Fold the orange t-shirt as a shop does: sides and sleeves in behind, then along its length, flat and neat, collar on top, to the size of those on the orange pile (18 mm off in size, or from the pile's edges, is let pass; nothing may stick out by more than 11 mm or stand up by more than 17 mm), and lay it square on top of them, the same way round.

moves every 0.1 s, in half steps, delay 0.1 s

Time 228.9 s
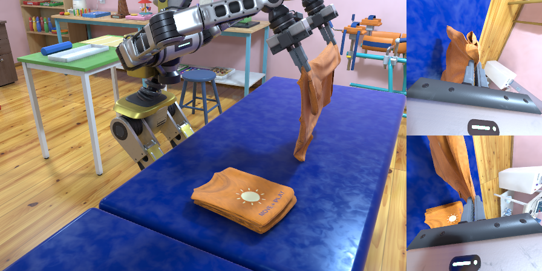C525 R573569504547585475575447461004e477538511 L617569588547585476575447461004e562533667

R500458500e500460500 L500458500e500460500
R500460500e500460500 L500460500e500460500
R500462500e499460498 L500462500e501460502
R500460500e499458498 L500460500e501458502
R500456500e500456500 L501456502e500456500
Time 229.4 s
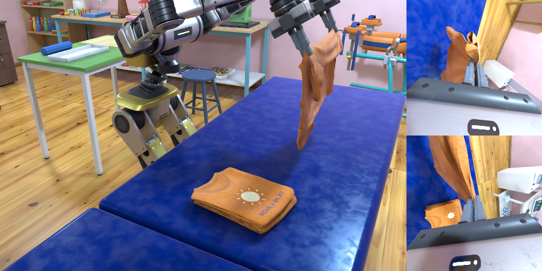C525 R573558504547585475575447461004e477527511 L617558588547585476575447461004e563522667

R500458500e500458500 L500458500e500458500
R498468501e498462497 L500468500e501462502
R500484500e498474497 L500482500e502474503
hold
hold
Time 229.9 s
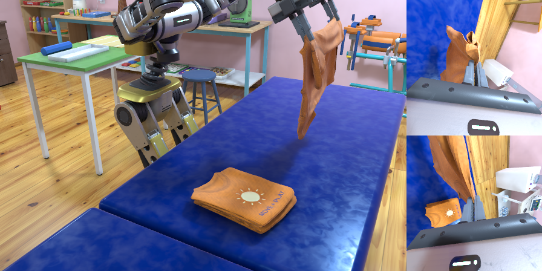C525 R573550504547585475575447461004e477519511 L617550588547585475575447461004e563514667

hold
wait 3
R500498500
hold
hold
hold
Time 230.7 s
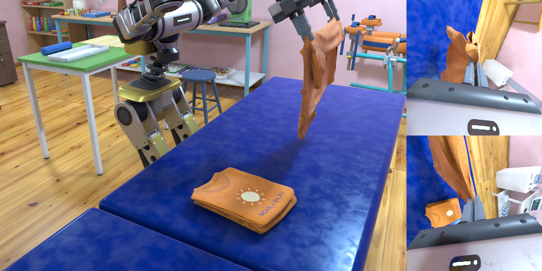C525 R573550504547585475575447461004e477519511 L617550588547585476575447461004e563514667

L500500500
hold
R498504501 L498504501
R497510502 L497510502
R496516501 L495518503
R494522502 L492522503
R489528505 L489528505
R486532508 L486534508
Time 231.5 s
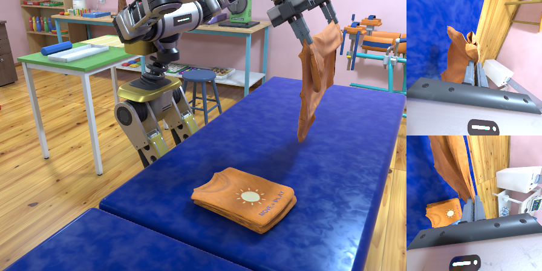C525 R572554504547585475575447461004e475521509 L616554589547585476575447461004e564516670

R483534510503500500500 L483538510501500502500
R476538512502500503500 L476538512
R470538514503500505500 L470538514502500503500e498502521
R468538518 L466536517502500503500
R464538518502500503500 L465536520502500503500
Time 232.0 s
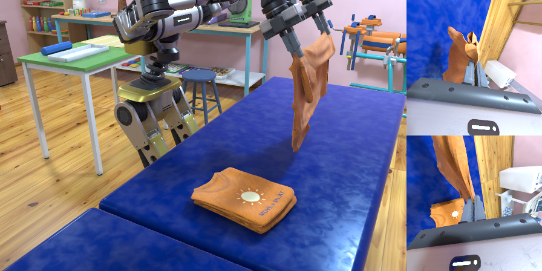C525 R566564508545586477576449460004e470524505 L610564592546586477576449460004e564517675

R462538519502500506500 L462538519503500505500
R462536519 L462538519502500506500
R462538519502500503500 L462538519501500504500
R462538519503500505500 L462538519502500503500
R464538518503500505500 L462538519503500505500
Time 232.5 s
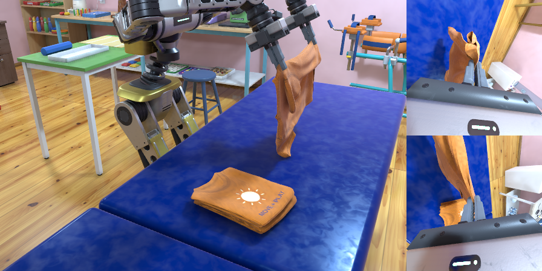C525 R556574513543588478578452459004e464527501 L600574597542588478578452460004e564521681

R464538518502500506500 L465538520505500507500
R464538518502500506500 L465538520503500508500e498504514
R464538518502500506500 L466538517502500506500
R466538517505500507500 L464536515502500506500
R466538517505500507500 L466538517503500505500
